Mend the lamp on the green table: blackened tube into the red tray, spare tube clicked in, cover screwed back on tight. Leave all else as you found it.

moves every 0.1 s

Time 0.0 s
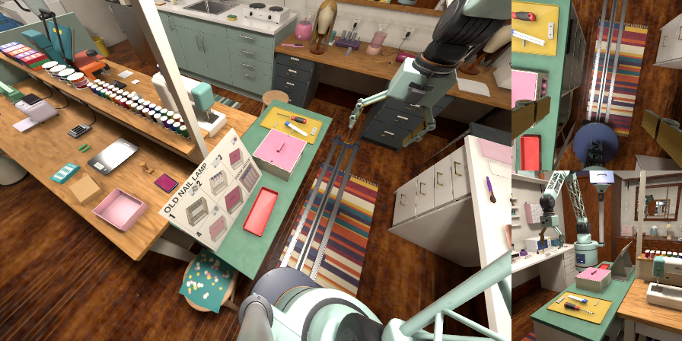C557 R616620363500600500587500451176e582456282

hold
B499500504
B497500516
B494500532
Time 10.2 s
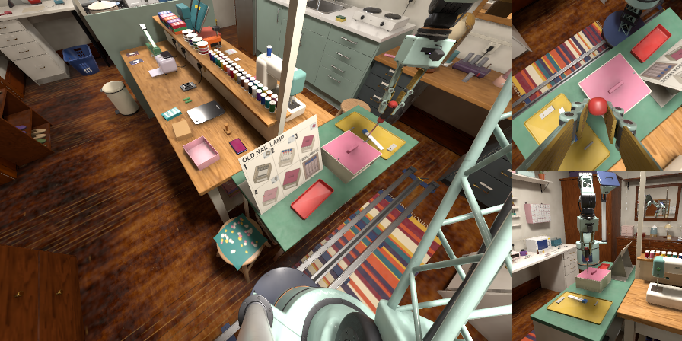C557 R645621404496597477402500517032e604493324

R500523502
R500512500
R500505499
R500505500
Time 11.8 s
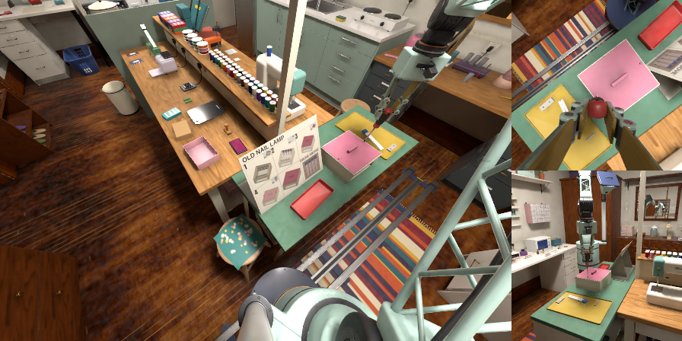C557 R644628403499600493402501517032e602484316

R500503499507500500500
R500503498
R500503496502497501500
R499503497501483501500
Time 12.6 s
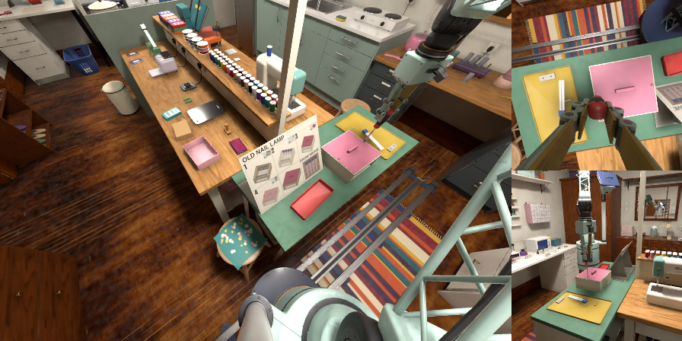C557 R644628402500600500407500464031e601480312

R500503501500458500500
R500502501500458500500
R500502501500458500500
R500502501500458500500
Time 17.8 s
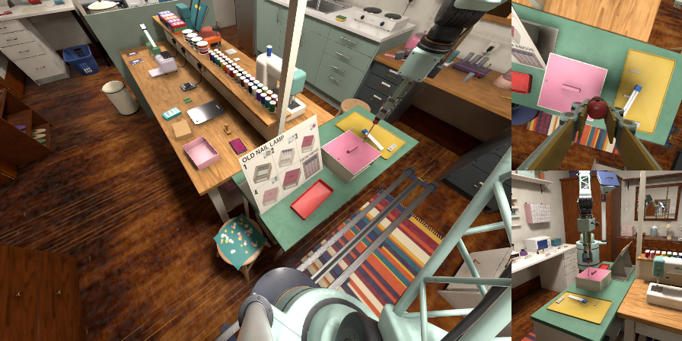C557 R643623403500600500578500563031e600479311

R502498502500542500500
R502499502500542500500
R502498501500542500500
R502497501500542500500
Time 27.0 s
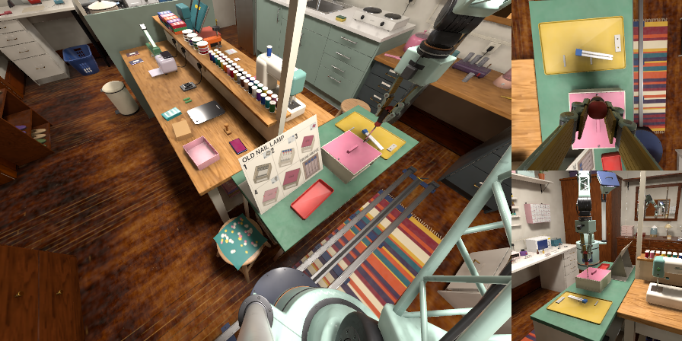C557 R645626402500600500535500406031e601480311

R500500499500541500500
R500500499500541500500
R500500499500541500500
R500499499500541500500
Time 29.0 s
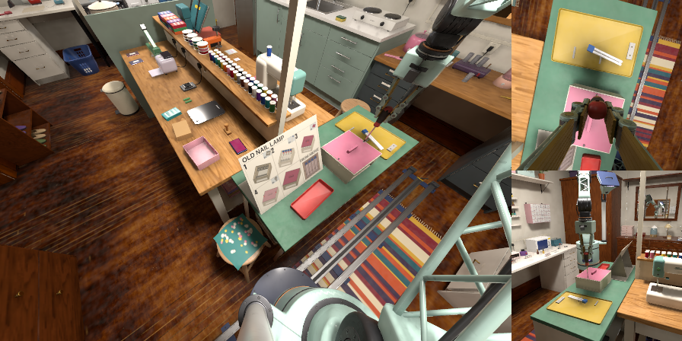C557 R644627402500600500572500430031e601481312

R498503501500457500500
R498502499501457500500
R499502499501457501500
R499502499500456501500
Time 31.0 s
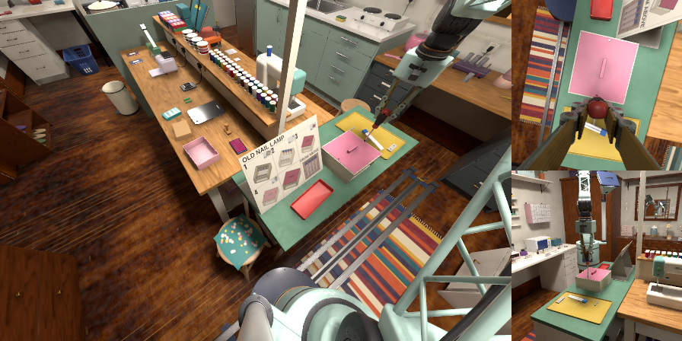C557 R643627401500600499430500572031e601480311

R501502500501484500500
hold
hold
R500502501500501500500
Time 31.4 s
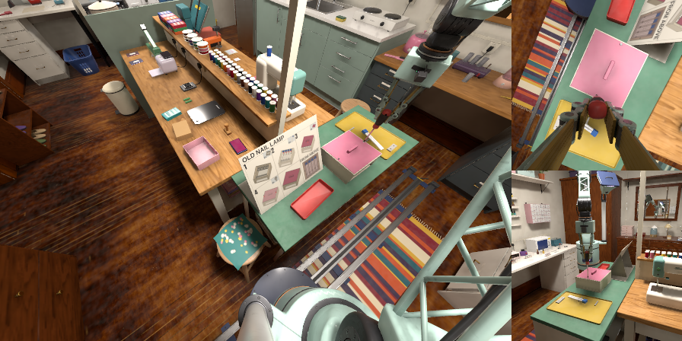C557 R644627401499600500421500561031e601480311

R500499501500507499500
R500496500501515499500
R500496500501526500500
R500497500501536500500
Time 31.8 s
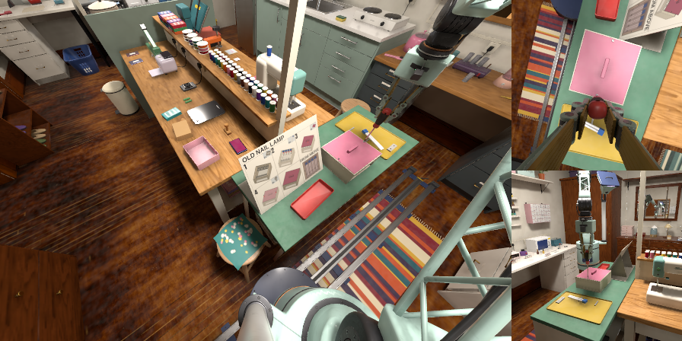C557 R644626401500600500436500577031e601479311

R499500501500540500500
R498500501499541500500
R499500501499541500500
R500500501500541500500
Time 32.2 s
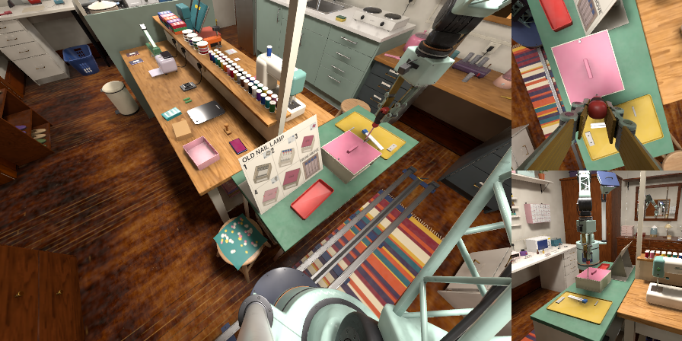C557 R643626401500600500491500600031e600479311

R500499501500541500500
R500499501500541500500
R500500502500541500500
R500500502500541500500
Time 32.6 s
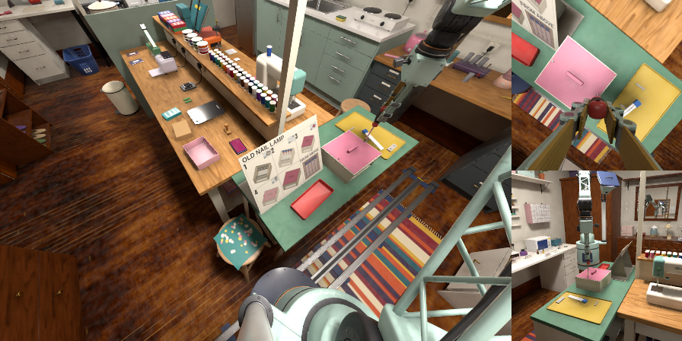C557 R643626402500600500549500587031e600480311

R500500501500541500500
R501500501500541500500
R501500501500541500500
R501499501500541500500
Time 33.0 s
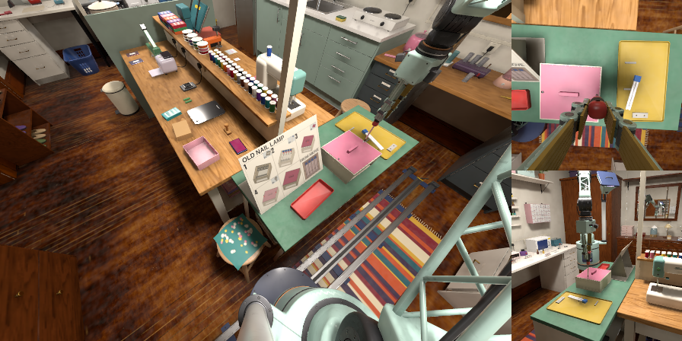C557 R643626402500600500590500544031e601480311

R501500500500541500500
R501500500500541500500
R501500500500541500500
R501499500500541500500
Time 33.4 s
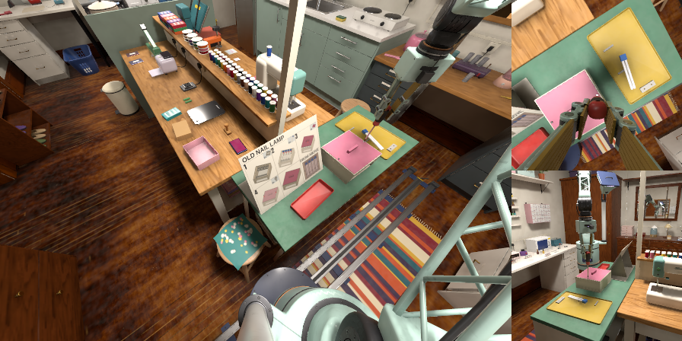C557 R644626402500600500599500485031e601480311

R501499500500542500500
R501500500500542500500
R501500500500541500500
R501500499500541500500
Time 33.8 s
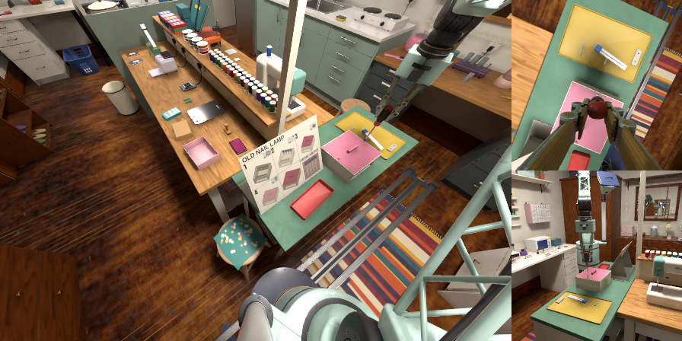C557 R644626402500600500572500431031e601480311

R501500499500541500500
R501500499500541500500
R501500499500541500500
R501500499500541500500
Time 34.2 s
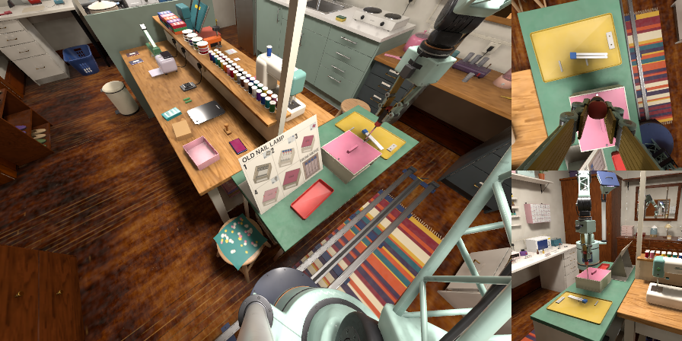C557 R645626402500600500520500402031e601480311

R500500499500541500500
R500499499500541500500
R500499499500541500500
R500499499500541500500
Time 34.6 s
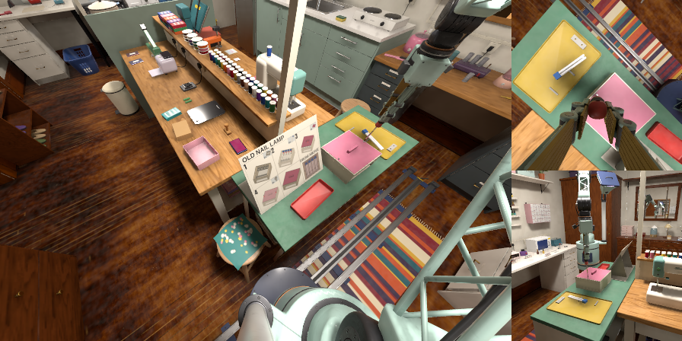C557 R645626401500600500461500408031e601480311

R500500499500540500500
R500503499500528500500
R500506500
R500505501500488500500
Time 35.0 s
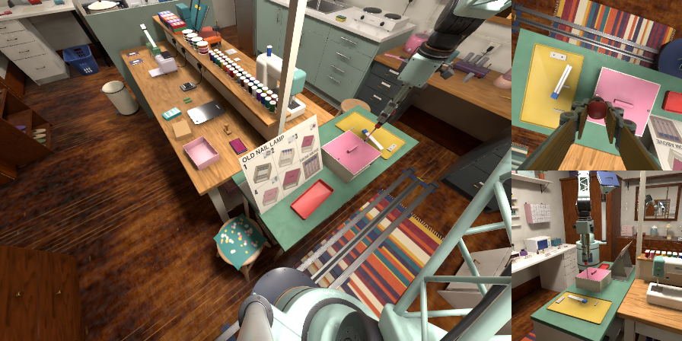C557 R645627401500600500428500430031e601480311

R500502501500469500500
R500502501500459500500
R500502501500457500500
R500502501500457500500
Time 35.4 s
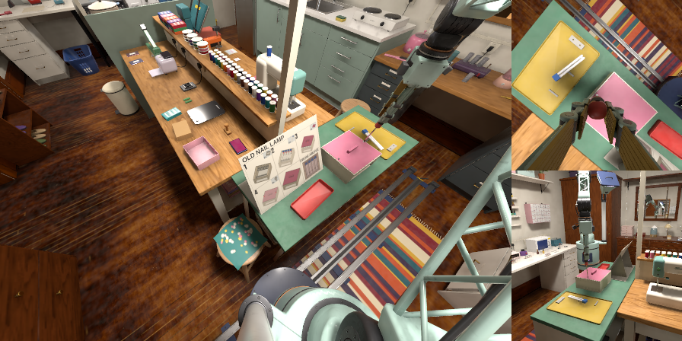C557 R645627402500600500472500404031e602480312

R499502501500457500500
R499502501500457500500
R499502501500457500500
R499502501500457500500
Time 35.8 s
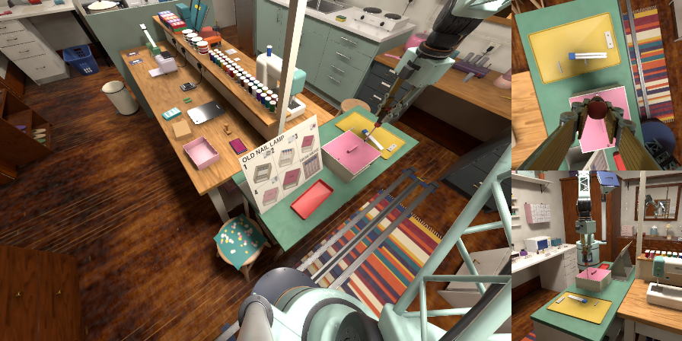C557 R645627402500600500533500405031e601480312

R499502501500456500500
R499502501500456500500
R499502501500457500500
R499502500500457500500
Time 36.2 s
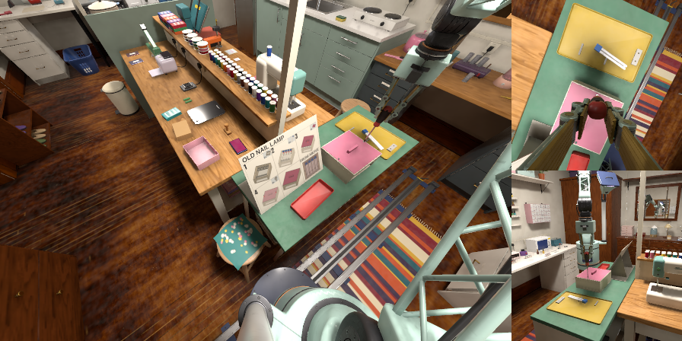C557 R644627403500600499582500443031e601481312

R499502500501457500500
R499502499501457500500
R499502500500457500500
R498502500500457500500
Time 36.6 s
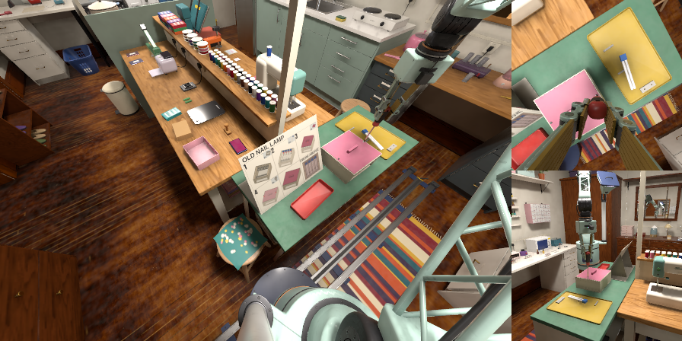C557 R644627402500600500600500501031e601480312

R499502500500457500500
R499502499500457500500
R499502499500456500500
R499502499500457500500
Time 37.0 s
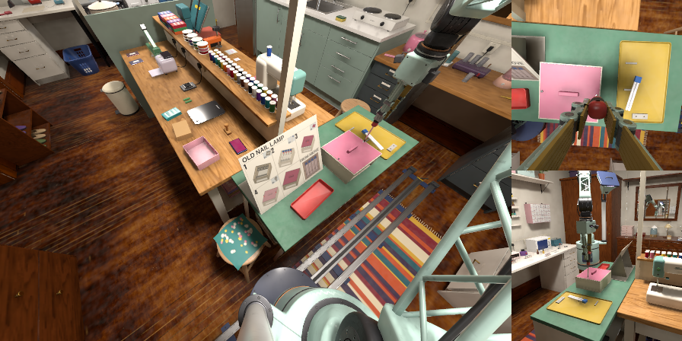C557 R643627402500600500581500559031e601480312

R500502498500457500500
R500502498500457500500
R500502499500456500500
R500502499500457500500
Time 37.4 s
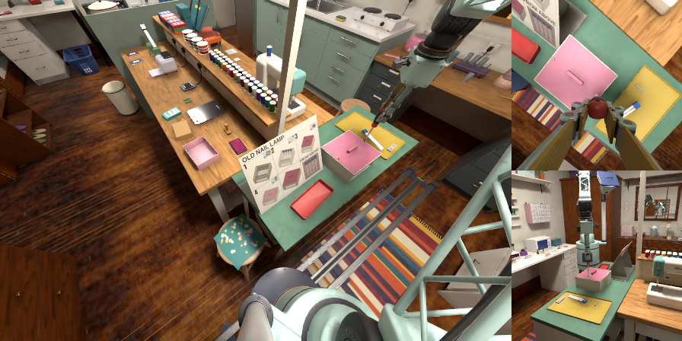C557 R643627402500600500531500595031e601480311

R501502499500457500500
R501502498500457500500
R501502499500457500500
R501502499500457499500
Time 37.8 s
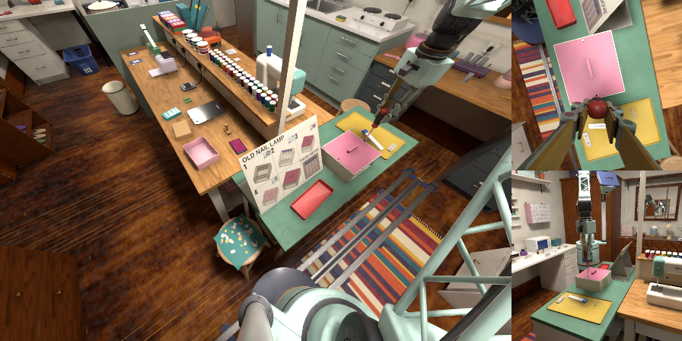C557 R643627401499600500470500595031e601480311

R501502499500456499500
R501502499501457500500
R501502500500468500500
R501502500500484500500
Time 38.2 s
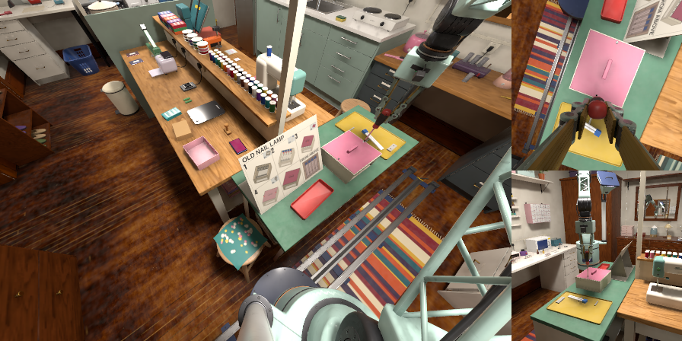C557 R643627401499600500423500564031e601480311

hold
hold
R500502500501501500500
R500499501500507500500
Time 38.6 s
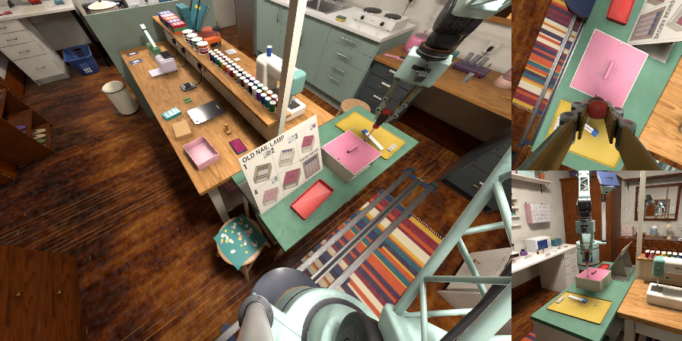C557 R644627401500600500421500562031e601480311

R500496501500514500500
R499496501500526500500
R499497500501536499500
R499499500501541499500
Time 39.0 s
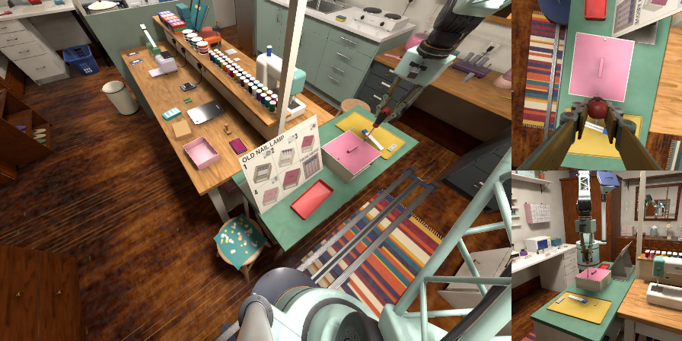C557 R643626401500600500448500585031e600479311

R499500501500541500500
R499500501500541500500
R500500501499541500500
R500499501500541500500
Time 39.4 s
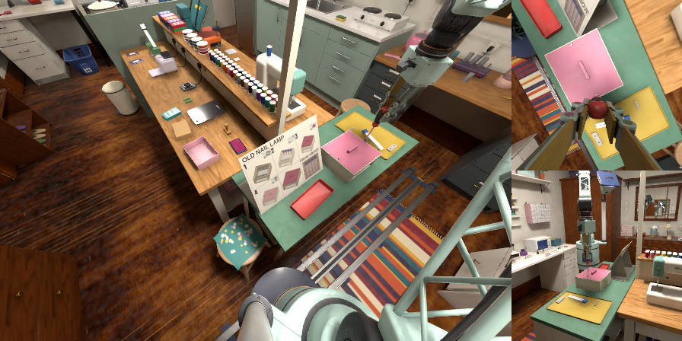C557 R643626401500600500506500600031e600479311

R500500502500541500500
R500500501500541500500
R500500501500541500500
R501500501500541500500
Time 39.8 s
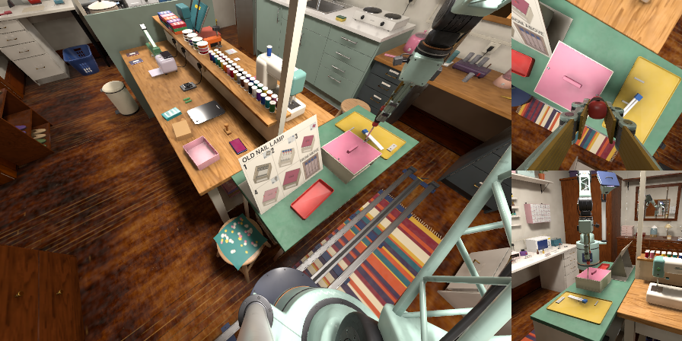C557 R643626402500600500561500579031e600480311

R501500501500541500500
R501500501500541500500
R501499501500541500500
R501500501500541500500
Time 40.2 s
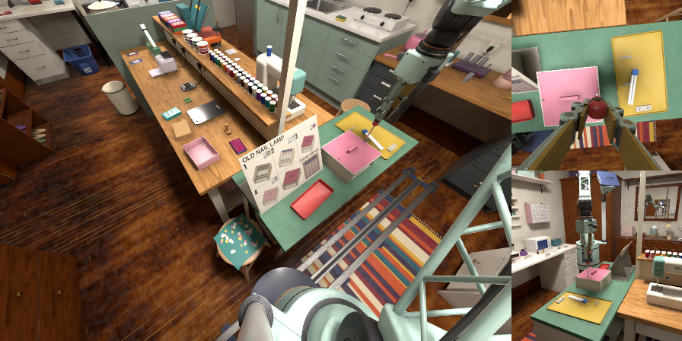C557 R643626402500600500595500530031e601480311

R501500500500541500500
R501500500500541500500
R501499500500541500500
R501500500500541500500
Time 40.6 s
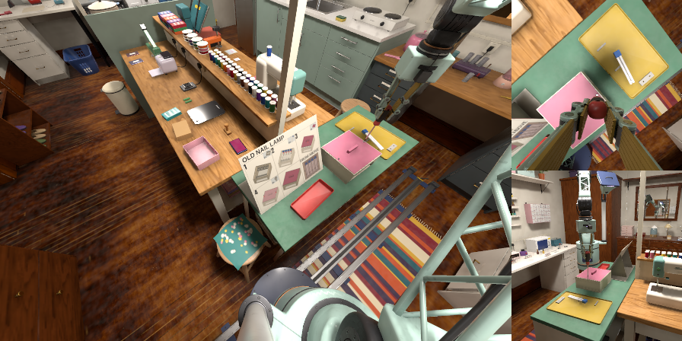C557 R644626403500600500596500470031e601480312

R501500499500541500500
R501500499500541500500
R501500499500542500500
R501500500500542500500
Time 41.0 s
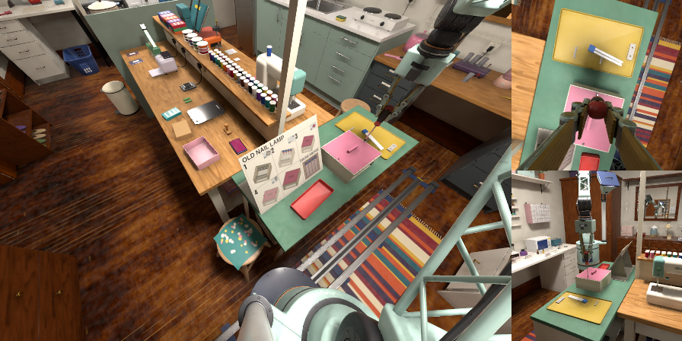C557 R644626402500600500561500421031e601480311

R501500500500541500500
R500499499500541500500
R500500499500541500500
R500500499500541500500
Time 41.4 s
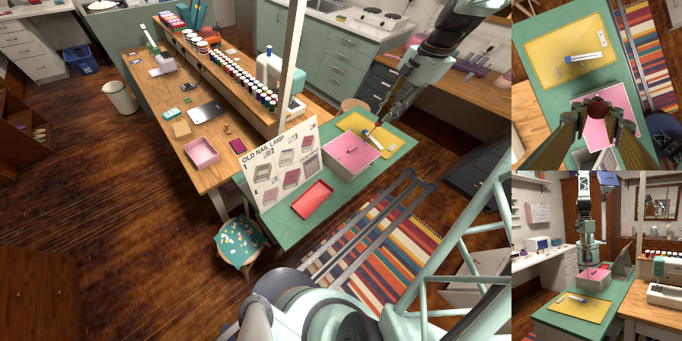C557 R645626402500600500505500400031e601480311

R501500499500541500500
R500499498500541500500
R500499499500541500500
R500500499500540500500
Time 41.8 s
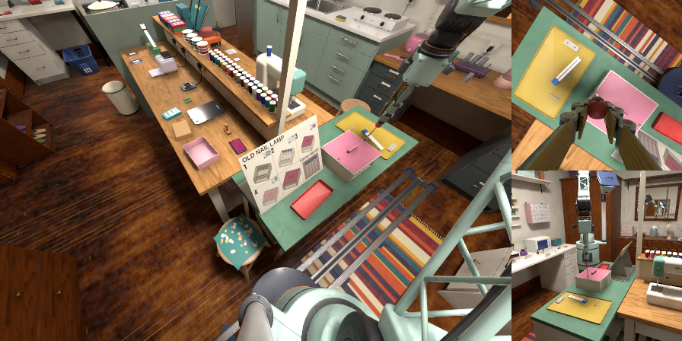C557 R645626401500600500448500415031e601480311

R500503500500527500500
R500505500
R500505501500488500500
R500503501500470500500
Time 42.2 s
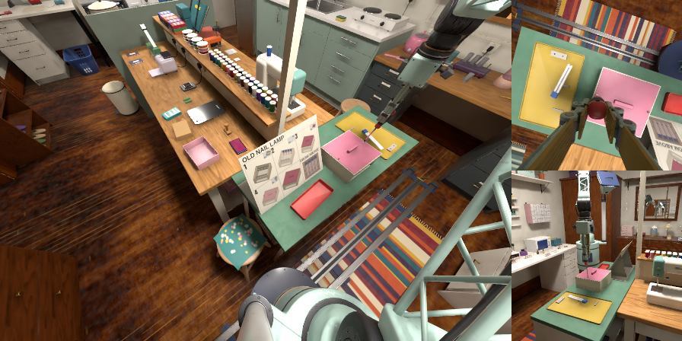C557 R645627401500600500434500425031e602480311

R500502501500460500500
R500502501500457500500
R500502501500457500500
R499502501500457500500
